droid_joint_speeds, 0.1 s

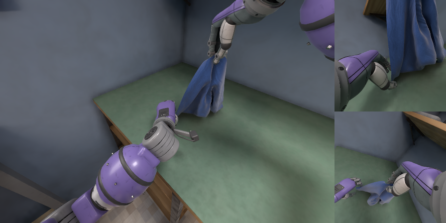R joints 121 36 -54 105 64 -95 44, 568 -90 276, 9 3 -100, 96 27 10, 0, tips 15 42 123, 21 55 125, 4 52 124, -12 49 122. L joints 56 12 -43 115 -25 -71 64, 583 14 41, 57 -18 -80, -81 -23 -53, 37, tips 15 -21 125, 21 -73 125, 4 -73 125, -12 -73 122. Torso joints 323. Base. Head 5 42. Camera 197 7 410, 74 7 -67, 9 -100 0

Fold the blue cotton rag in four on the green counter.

[0.01, 0.00, 0.00, -0.01, 0.00, 0.00, 0.00, 1.00, 0.000, 0.000, 0.000, 0.000, 0.000, 0.000, 0.000, 0.000, 0.000, 0.000, 0.000, 0.000, 0.02, -0.03, -0.03, -0.11, -0.04, 0.06, 0.05, 0.63, 0.000, 0.000, 0.000, 0.000, 0.000, 0.000, 0.000, 0.000, 0.000, 0.000, 0.000, 0.000, -0.003, 0.000, 0.000, 0.00, 0.00, 0.00]
